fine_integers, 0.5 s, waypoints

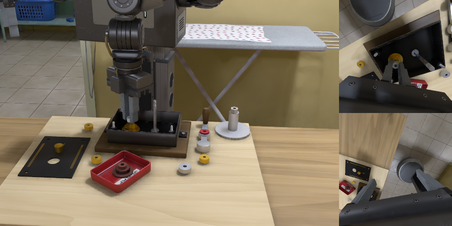R 456 -193 1138, 1 1 -100, -73 -68 -1, 110. L 519 155 952, 0 0 -100, 47 88 0, 16. Base. Camera 1326 458 1390, -87 -22 -45, -25 97 1
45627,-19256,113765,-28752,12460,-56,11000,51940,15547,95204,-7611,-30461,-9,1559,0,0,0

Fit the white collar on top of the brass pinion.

45699,-19235,113754,-28755,12461,-51,11000,51941,15553,94516,10878,-29475,3,6,15,-1,-2
